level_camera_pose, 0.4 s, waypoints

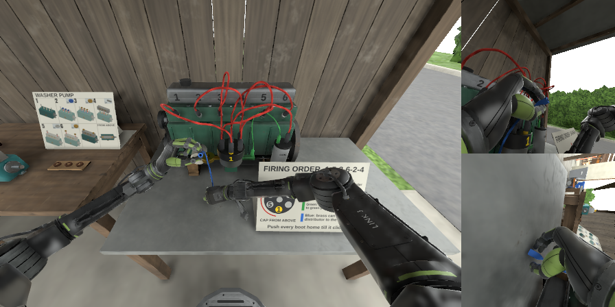R -78 654 433, -15 70 69, -93 13 -33, 29, tips 15 25 124, 24 69 125, 7 69 125, -10 40 66, -21 39 60. L -102 318 361, 100 2 -2, -2 86 -51, 9, tips 15 -34 124, 24 -57 126, 6 -58 125, -10 -42 56, -22 -41 51. Base. Head 0 41. Camera 677, 0 66 75, 100 0 0
R481663358485570569407513467029t500500500i500500500m500500500r500500500l500500500 L475580340600502498498586449009t500500500i500500500m500500500r500500500l500500500 B500500500 E500500

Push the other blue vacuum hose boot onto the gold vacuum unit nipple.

R480663358485571569407513467021t500504500i500495500m500495500r500500499l501500499 L474580340600502498498586449000t502483494i499510497m500507496 B501500500
